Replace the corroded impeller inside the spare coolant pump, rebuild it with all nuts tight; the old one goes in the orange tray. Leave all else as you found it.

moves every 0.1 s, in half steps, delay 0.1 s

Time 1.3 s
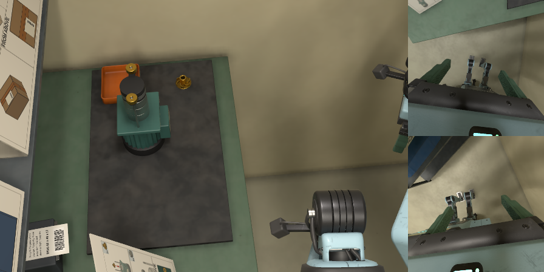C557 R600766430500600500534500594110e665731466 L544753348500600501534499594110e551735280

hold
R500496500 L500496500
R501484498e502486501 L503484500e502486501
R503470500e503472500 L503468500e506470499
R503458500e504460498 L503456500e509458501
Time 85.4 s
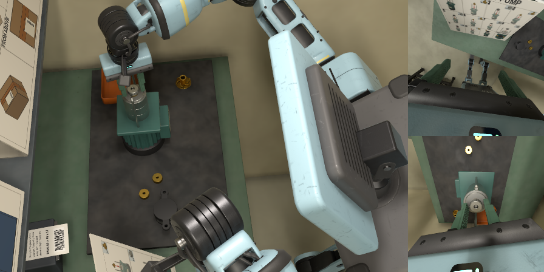C557 R447776467500600500403500477035e518718497 L495721330500600501478499598110e542703280

R500500500502568501500
R500500500500526500500
R500500500
R500500500500492500500
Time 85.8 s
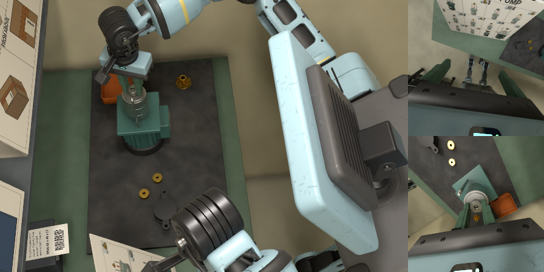C557 R447776467500600500404500529024e518715495 L495721330500600501478499598110e542703280

R500500500500450500500
R500500500498408499500e495522511
R500500500498390499500
R500500500500386500500
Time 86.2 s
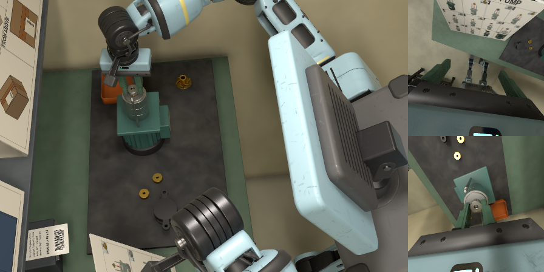C557 R447776467500600500400500493024e518717497 L495721330500600501478499598110e542703280

R500500500500384500500
R500500500500384500500
R500500500500386500500e495516507
R500500500500386500500
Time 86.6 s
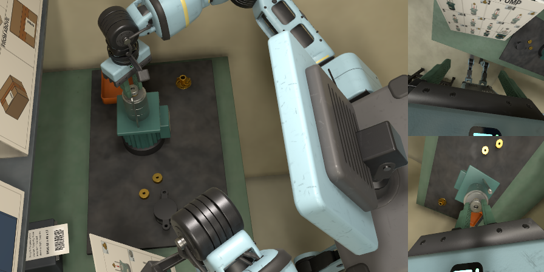C557 R447776467500600500440500420024e517720498 L495721330500600501478499598110e542703280

R500500500500384500500
R500500500500384500500e494516505
R500500500500386500500
R500500500500386500500
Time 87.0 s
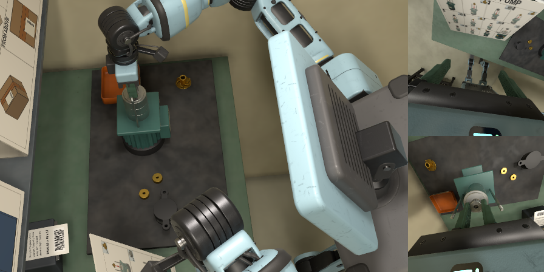C557 R447776467500600501532501405024e517725500 L495721330500600501478499598110e542703280

R500500500500384500500
R500500500500384500500e495514504
R500500500500384500500
R500500500500386500500
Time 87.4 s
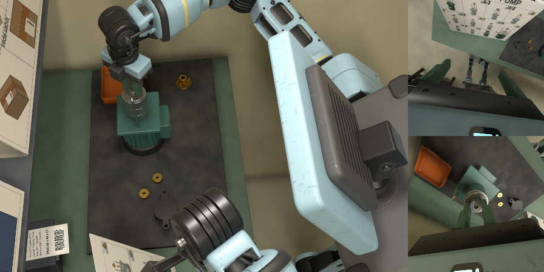C557 R447776467499600500588501453024e516726501 L495721330500600501478499598110e542703280

R500500500500386500500
R500498500500386500500e494510501
R500498500500384500500
R500498500500384500500
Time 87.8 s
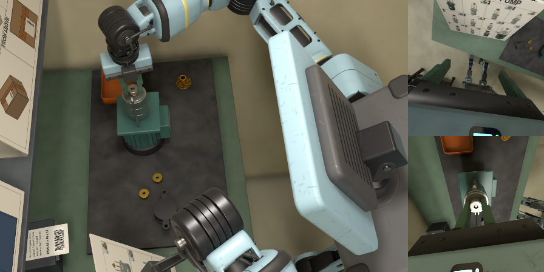C557 R447776467499600500593500536024e516728501 L495721330500600501478499598110e542703280

R500498500500384500500e494510501
R500498500500386500500
R500498500500386500500
R500498500500394500500
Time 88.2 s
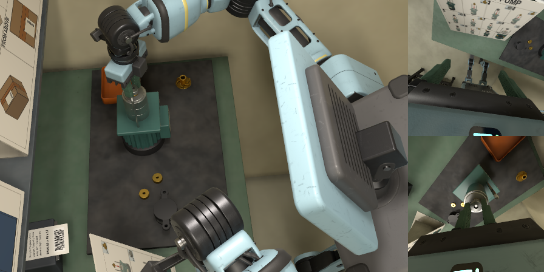C557 R447776467499600500522500598024e515730502 L495721330500600501478499598110e542703280

R500496500500432500500
R500494500
R500494500501496498500
hold
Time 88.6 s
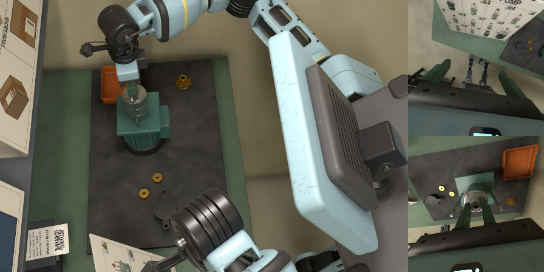C557 R447775467500600500482500598024e515730501 L495721330500600501478499598110e542703280

hold
hold
R500484500499504502500
R502466497500512500500
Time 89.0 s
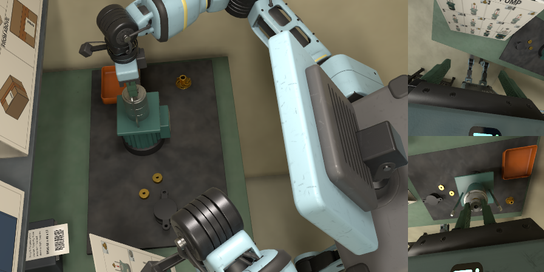C557 R447774467500600500482500598024e515730501 L495721330500600501478499598110e542703280

R516448482500526500500e502484494
R531442463500540500500e505484496
R553464439500552500500e512482501
R571500421501560498500
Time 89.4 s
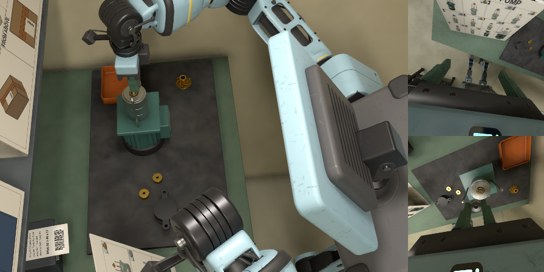C557 R451764462499600500505500600024e516727500 L495721330500600501478499598110e542703280

R573542417501566498500
R566576424498568499500
R556602439498568499500
R544616452498568499500e489526505
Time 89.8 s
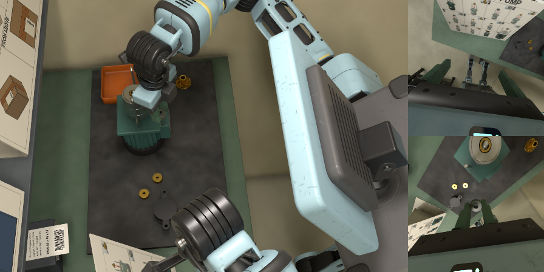C557 R467778444500600501557499582024e517726501 L495721330500600501478499598110e542703280

R533624464498568499500e483530500
R527630472499570502500e479530495
R518630481499568502500e476532493
R512630486498566499500
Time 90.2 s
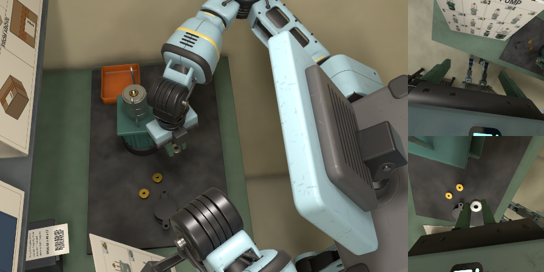C557 R473801438500600501587500549024e514730501 L495721330500600501478499598110e542703280

R506618495498560499500
R504602498499550502500
R503572500499532502500
R500542500500514500500
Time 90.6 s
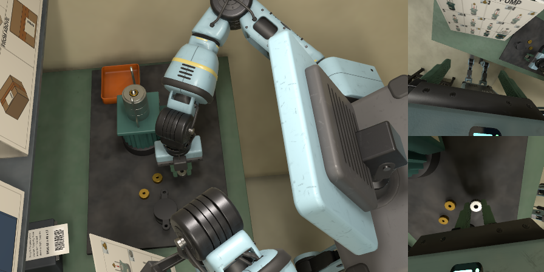C557 R474826436500600500600500509024e507738497 L495721330500600501478499598110e542703280

R500520500
hold
hold
R500502500500500500515
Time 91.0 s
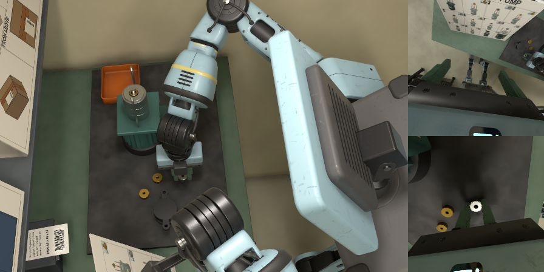C557 R474829436500600500600500507024e506738496 L495721330500600501478499598110e542703280

R500502500500500500511
hold
hold
R500496500
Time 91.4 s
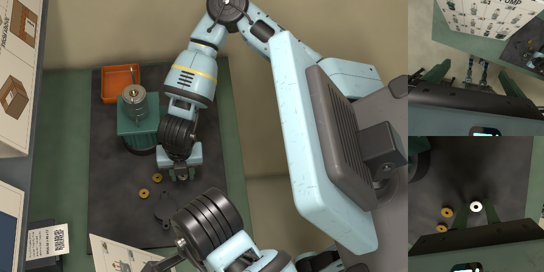C557 R474829436500600500600500507035e506738496 L495721330500600501478499598110e542703280

R499480502
R499460502
R499430502e521482515
R499404502e527476517
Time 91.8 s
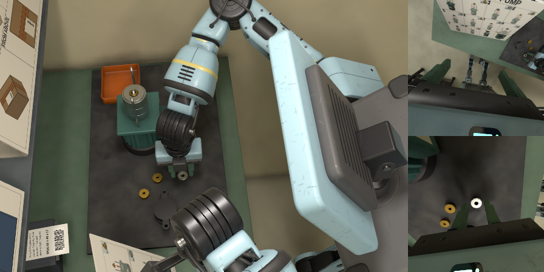C557 R474820437500600500600500507035e509736498 L495721330500600501478499598110e542703280

R495386504e530468516
R493380507500500500540e527466510
R487378511500500500540e525464506
R486380517501500498540e520468502
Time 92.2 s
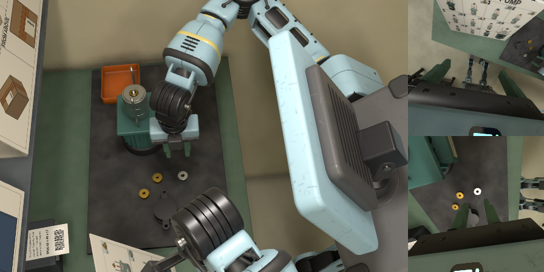C557 R473798438499600500600501507042e514731501 L495721330500600501478499598110e542703280

R479382522501500498528e517470500
R472386529e513470495
R461392541e510472493
R453402552e505476489
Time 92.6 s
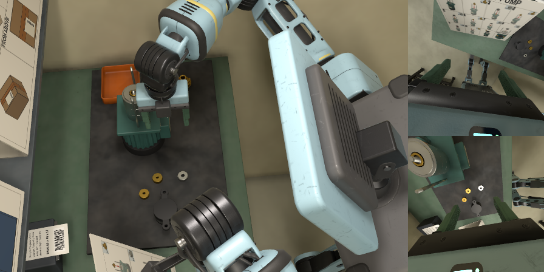C557 R466770445500600500600500507077e519723501 L495721330500600501478499598110e542703280

R440426568e498484489
R430460578e491496491
R429508579
R436546572
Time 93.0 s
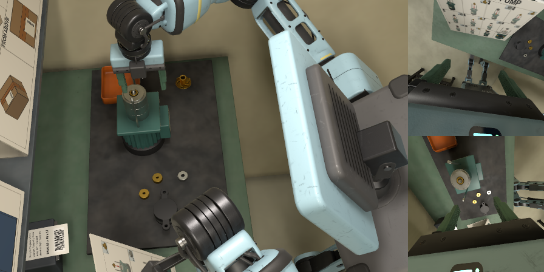C557 R455759458500600499600500507077e518721499 L495721330500600501478499598110e542703280

R457566550
R480564525
R493542510
hold
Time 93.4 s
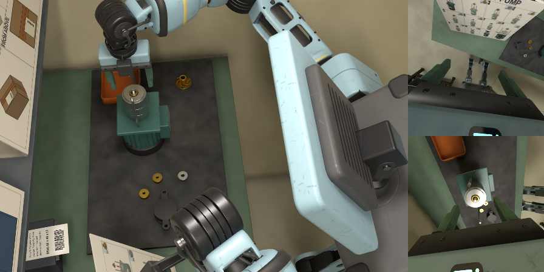C557 R447772468500600500600500507077e516726500 L495721330500600501478499598110e542703280

hold
hold
hold
R498526499
R498552499
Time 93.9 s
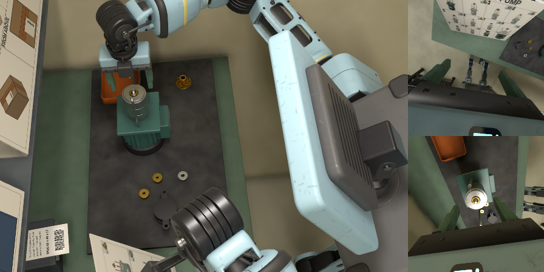C557 R447772467500600500600500507077e516726500 L495721330500600501478499598110e542703280

R500558500
R500544500
R500524500
R500508500500500500472
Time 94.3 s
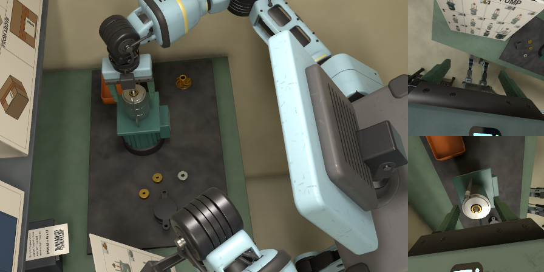C557 R447783467500600500600500507077e515729501 L495721330500600501478499598110e542703280

hold
hold
hold
hold
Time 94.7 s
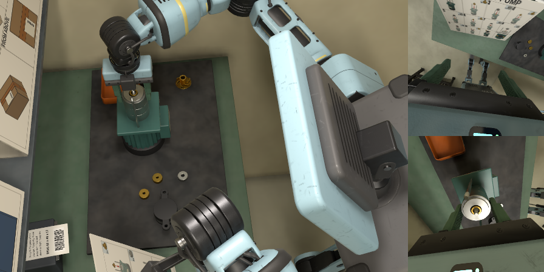C557 R447783467500600500600500507059e515729501 L495721330500600501478499598110e542703280

hold
R500486500e500502500
R500466500e501496498
R500438500
R502414494
R518410478
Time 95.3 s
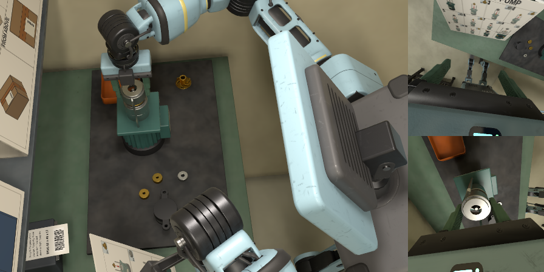C557 R447774467500600500600500507059e516726500 L495721330500600501478499598110e542703280

R538418461
R560448437
R578482418e515490506
R585518411
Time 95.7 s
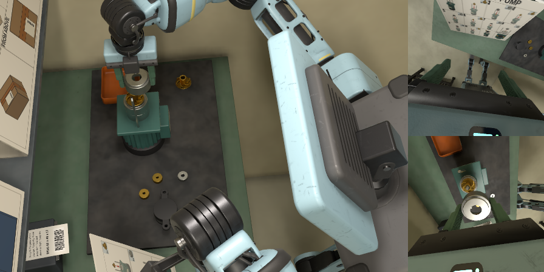C557 R456760457500600500600500507059e519721499 L495721330500600501478499598110e542703280

R583546414
R576570421
R567584430
R560598440
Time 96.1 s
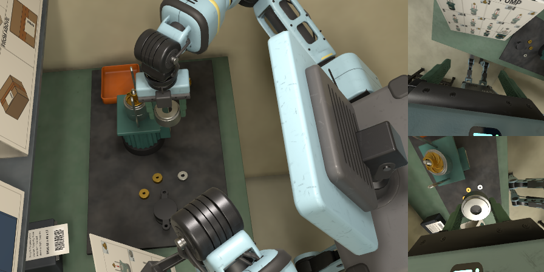C557 R471769441500600501600500507059e520721500 L495721330500600501478499598110e542703280

R551606448e474520491
R542616458e466526486
R532620466e462528481
R526626474e461532479
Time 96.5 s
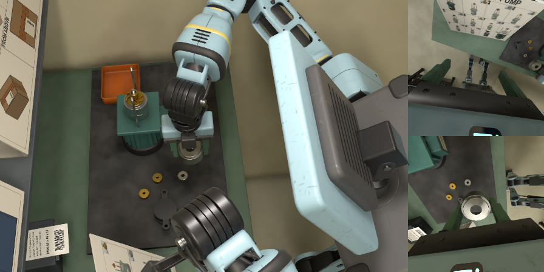C557 R483795428500600501600500507059e512725496 L495721330500600501478499598110e542703280

R518624481e459536475
R511614491
R505596496
R503570500
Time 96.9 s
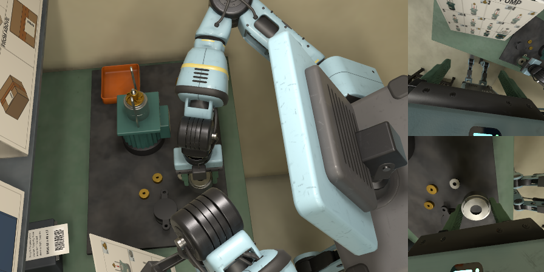C557 R486820425500600501600500507059e504733491 L495721330500600501478499598110e542703280

R501542498
R500518500
R502506501
hold
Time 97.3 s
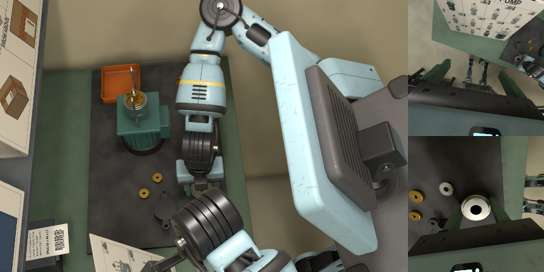C557 R486828425500600500600500507059e502735490 L495721330500600501478499598110e542703280

hold
R500502500500500500518
hold
hold
hold
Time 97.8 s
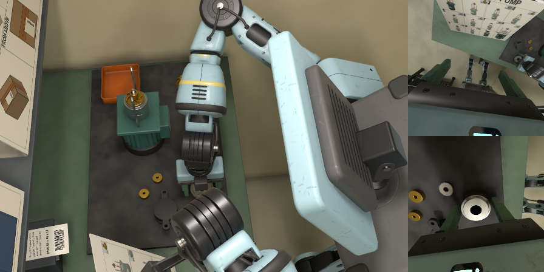C557 R486828425500600501600500507076e502735490 L495721330500600501478499598110e542703280

R500490500
R500470500
R499440502
R497410505e533468526
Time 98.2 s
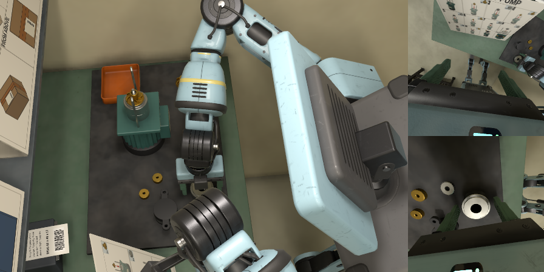C557 R486824425500600500600500507077e504732491 L495721330500600501478499598110e542703280

R490388510e541468532
R480380518e542470530
R470382528500500500460
R461386538500500500460
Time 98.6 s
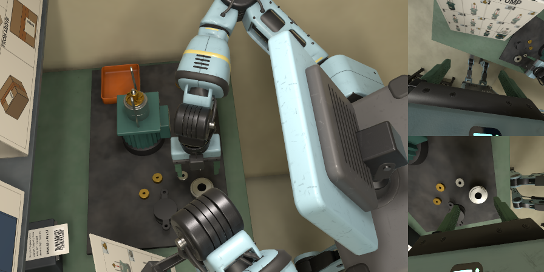C557 R483799428500600500600500507077e514726498 L495721330500600501478499598110e542703280

R454392548501500498460
R445400557
R438408564
R432418572502502501469e508496503
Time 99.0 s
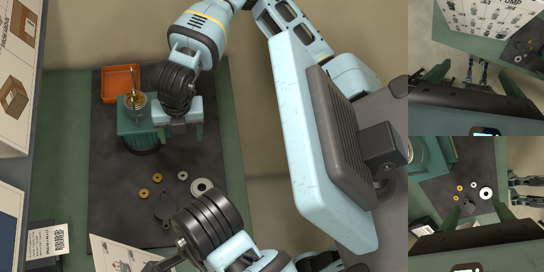C557 R475779437500600500600500507066e519723501 L495721330500600501478499598110e542703280

R424430579
R419450583
R418474584
R423508580
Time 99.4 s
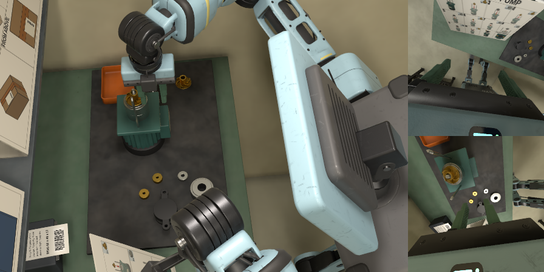C557 R459763454500600499600500507035e519722500 L495721330500600501478499598110e542703280

R442536562
R465556536
R484550516
R495526504
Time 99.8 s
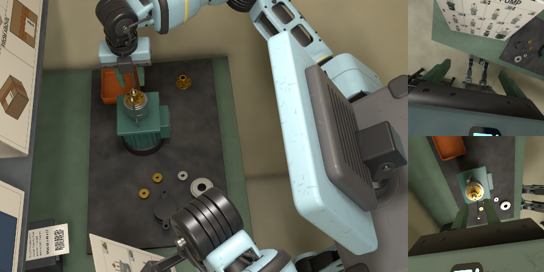C557 R447769467500600500600500506035e516724499 L495721330500600501478499598110e542703280

hold
hold
hold
hold
R500518503
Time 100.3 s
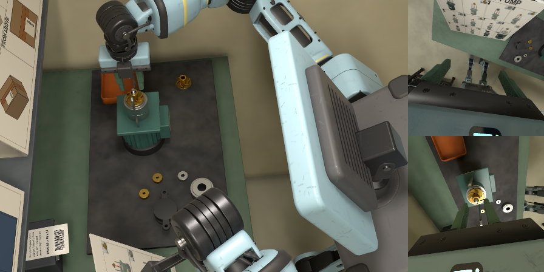C557 R447772467500600500600500506035e516725500 L495721330500600501478499598110e542703280

R500536503e499520509
R500542503
R500532500
R501516498
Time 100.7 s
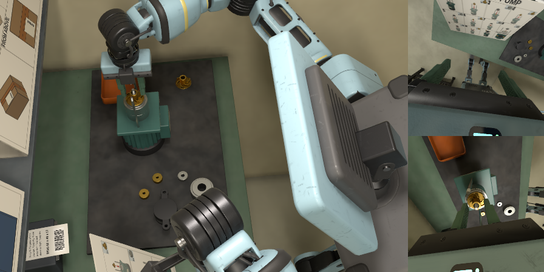C557 R447779468500600500600500506035e516728501 L495721330500600501478499598110e542703280

R500506500500500500474
hold
R500500500
hold
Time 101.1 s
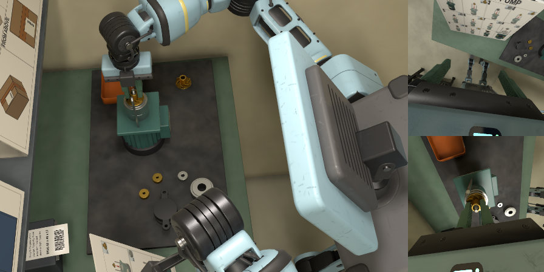C557 R447780468500600500600500507019e516729501 L495721330500600501478499598110e542703280

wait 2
R500486500
R500468500
R498440499
R499418494
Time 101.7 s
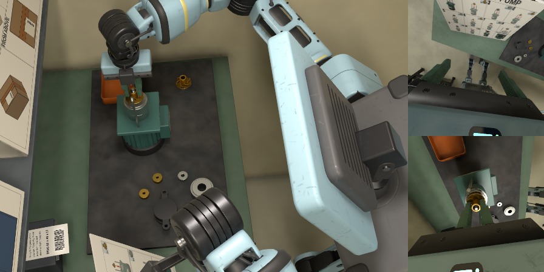C557 R447777468500600500600500506019e516728501 L495721330500600501478499598110e542703280

R499412470
R497424442
R494456408e470468449
R495492386
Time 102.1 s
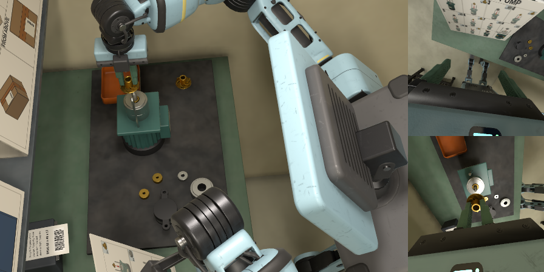C557 R446760461500600500600500506019e514719495 L495721330500600501478499598110e542703280

R495526379
R496550384
R497570397
R497586407
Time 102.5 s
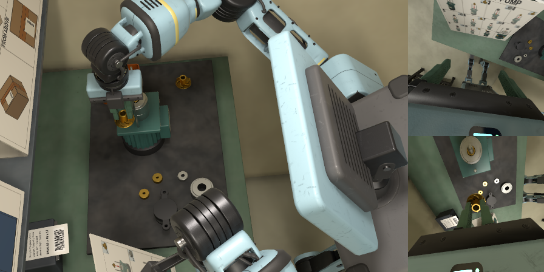C557 R445763436500600501600500506019e506716482 L495721330500600501478499598110e542703280

R497598422e459530461
R497610432e458542465
R497616446e460558477
R498620457e462566481
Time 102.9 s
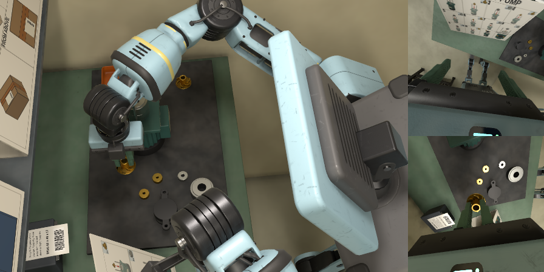C557 R444784418500600501600500506019e497721473 L495721330500600501478499598110e542703280

R499624470e468572490
R501624478e470572486
R501612488
R501596496
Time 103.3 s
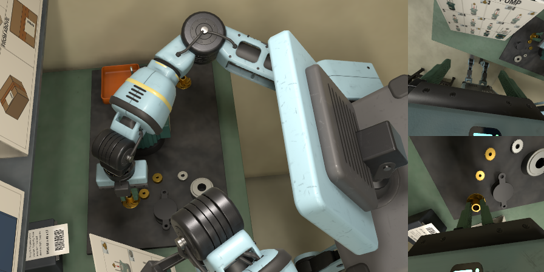C557 R444814410500600501600500507019e489739468 L495721330500600501478499598110e542703280

R500566500
R500540503
R500516503
hold
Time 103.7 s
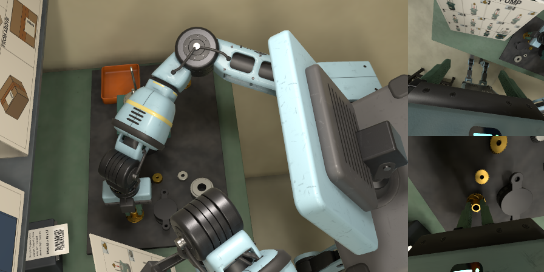C557 R444826410500600501600500507019e488743467 L495721330500600501478499598110e542703280

hold
R500506500498500499516
hold
hold
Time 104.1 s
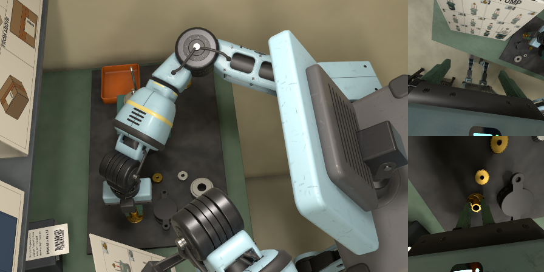C557 R444826410500600500600500507029e488743467 L495721330500600501478499598110e542703280

hold
R500496500
R500478500
R499456502503500500500
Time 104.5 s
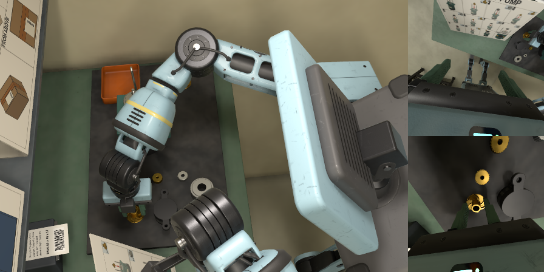C557 R444826410500600500600500507035e488743467 L495721330500600501478499598110e542703280

R498426506e510468510
R501402513503500500540e517456517
R501386523503500500540e523452523
R500384534504498501536
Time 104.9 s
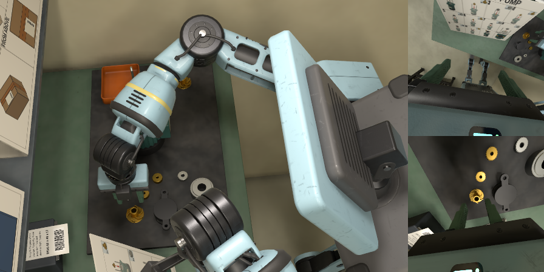C557 R444808412500600502600500507048e490736469 L495721330500600501478499598110e542703280

R501386547504500501500
R502390560504500501500
R502398573506500499500e534470539
R504406581
